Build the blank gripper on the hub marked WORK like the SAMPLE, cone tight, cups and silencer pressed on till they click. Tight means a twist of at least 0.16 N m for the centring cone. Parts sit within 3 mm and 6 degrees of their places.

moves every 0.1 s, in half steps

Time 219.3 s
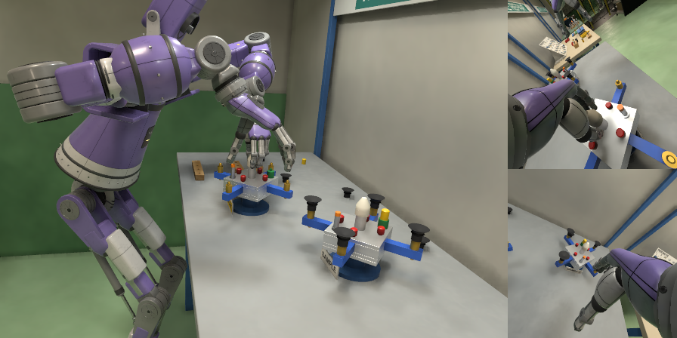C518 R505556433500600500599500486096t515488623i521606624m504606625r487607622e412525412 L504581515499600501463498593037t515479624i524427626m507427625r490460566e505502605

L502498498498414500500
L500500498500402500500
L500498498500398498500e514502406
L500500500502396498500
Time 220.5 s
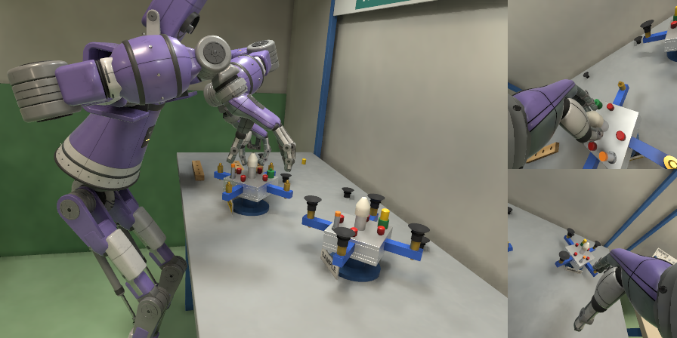C518 R505556433500600500599500487096t515488623i521606624m504606625r487607622e412525412 L504581514499600499407499465037t515479624i524427626m507427625r490460566e508508570

hold
Lt500497500i500504500m500503500
Lt500495500i500506500m500505500
Lt500495500i500507500m500505500
L500500500500504500500t500496500i500507500m500505500
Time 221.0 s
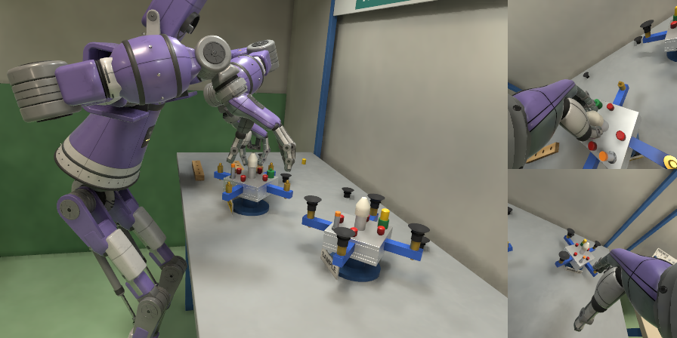C518 R505556433500600500599500486096t515488623i521606624m504606625r487607622e412525412 L504581514499600499406499465028t515476624i524433626m507432625r490460566e508508570

L500500500500524500500t500501500i500507500m500505500
L500500500500548500500i500502499m500505500e502486536
L500500500500576500500t500495499i500504499m500501499
L500500500500594500500t500487497i499506498m500503498r500500498e503488585
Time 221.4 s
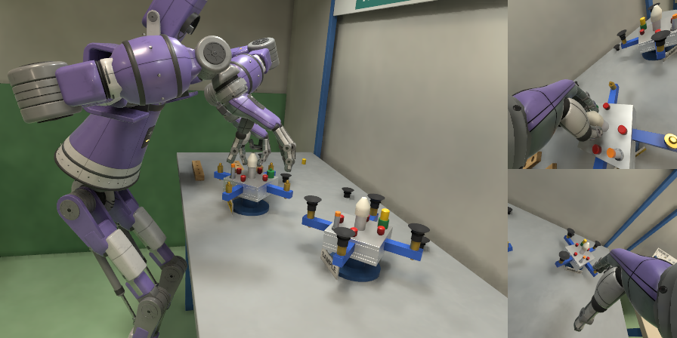C518 R505556433500600500599500487096t515488623i521606624m504606625r487607622e412525412 L504581514499600500400499498025t516476625i524436626m507436626r490460566e509506578

L498500500500602500500t501481495i499509497m499506497r500500497
L498500500500604500500t501481495i498510497m499507497r500500497e494496605
L500500502500606502500r500500497
L500498502500604502500t501483496i498511497r500500497e483494586
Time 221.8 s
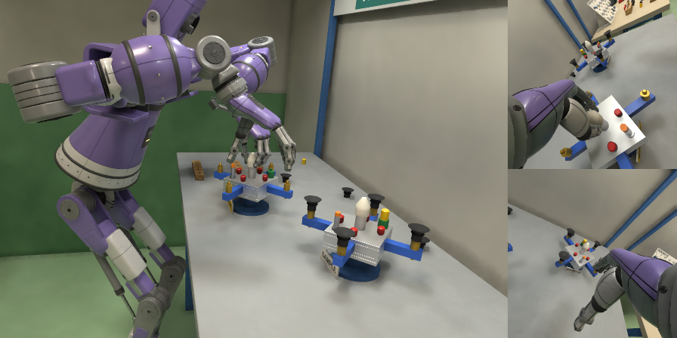C518 R505556433500600500599500487096t515488623i521606624m504606625r487607622e412525412 L504581514500600501426499567022t516473624i524436626m506435625r490460562e508505598

L500500502498590500500r500500497e482484556
L500500502498578502500r500499497e480462526
L500500502500568502500
L502500502500560500500
